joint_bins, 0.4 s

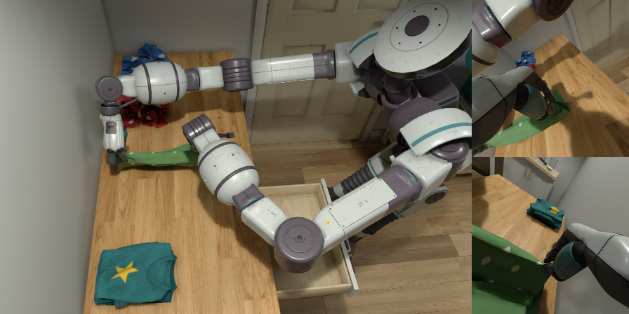R joints 103 15 -46 35 83 -85 -69, 970 -148 940, 0 0 -100, 17 98 0, 0, tips 22 43 153, 31 61 155, 4 63 154. L joints 109 23 -84 94 95 -58 -24, 688 -149 941, 0 0 -100, 0 100 0, 0, tips 25 -53 151, 30 -73 153, 7 -62 155. Torso joints 424. Base. Camera 800 720 2019, -17 -59 -79, -98 20 5

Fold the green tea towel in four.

139 134 132 136 126 115 144 0 128 128 128 128 128 128 128 128 128 142 121 137 126 136 115 137 0 128 128 128 128 128 128 128 128 128 129 128 128 128
